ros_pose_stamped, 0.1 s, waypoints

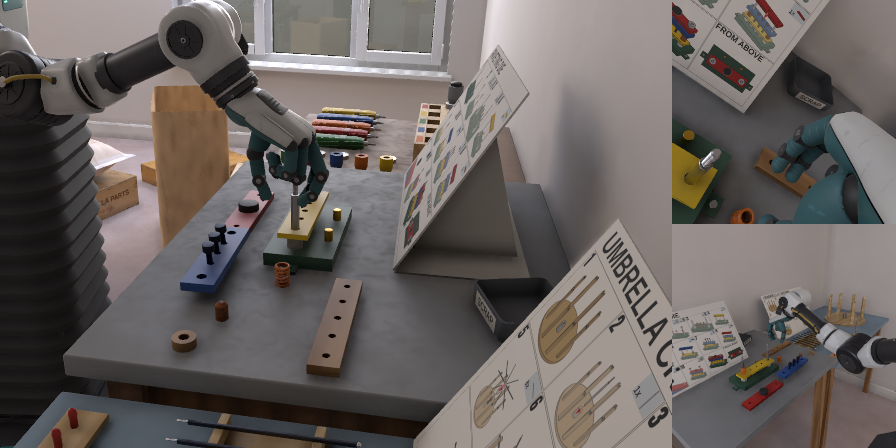R 622 -497 928, 0 1 -100, 99 -17 0, 35, tips 14 22 124, 24 72 125, 6 72 125, -10 40 66, -21 39 59. Base. Camera 675 -1300 1232, 2 92 -40, 100 -1 3
pose: {position: {x: 0.6224, y: -0.4967, z: 0.9275}, orientation: {x: -0.764, y: -0.645, z: -0.001, w: 0.004}}
gripper: {position: 0.0353}
thumb: {thumb_x: 0.0145, thumb_y: 0.0217, thumb_z: 0.1242}
index: {index_x: 0.0235, index_y: 0.0719, index_z: 0.1252}
middle: {middle_x: 0.0059, middle_y: 0.0721, middle_z: 0.1253}
ring: {ring_x: -0.0100, ring_y: 0.0403, ring_z: 0.0657}
little: {little_x: -0.0211, little_y: 0.0391, little_z: 0.0595}
base: {forward: 0.0000, left: 0.0000, turn_left: 0.000}

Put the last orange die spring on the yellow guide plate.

pose: {position: {x: 0.6198, y: -0.5109, z: 0.8751}, orientation: {x: -0.765, y: -0.644, z: 0.003, w: -0.004}}
gripper: {position: 0.0355}
thumb: {thumb_x: 0.0146, thumb_y: 0.0215, thumb_z: 0.1242}
index: {index_x: 0.0235, index_y: 0.0720, index_z: 0.1252}
ring: {ring_x: -0.0100, ring_y: 0.0403, ring_z: 0.0652}
little: {little_x: -0.0216, little_y: 0.0389, little_z: 0.0597}
base: {forward: 0.0003, left: -0.0002, turn_left: 0.000}
